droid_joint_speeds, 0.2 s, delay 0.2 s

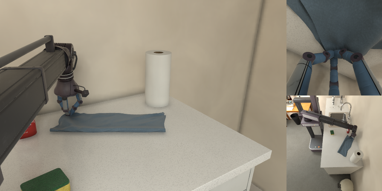R joints -65 214 213 2 -81 -117, 419 826 928, 3 15 -99, -100 -3 -3, 0, tips 0 -7 143, 5 2 143, -8 4 143. Torso joints 691. Camera 250 -27 1330, 48 80 -37, 86 -51 1

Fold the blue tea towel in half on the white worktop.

[0.00, 0.000, 0.000, 0.00, 0.00, 0.00, 0.80, 0.000, 0.000, 0.000, 0.000, 0.000, 0.000, 0.000, 0.000, 0.000, 0.013]
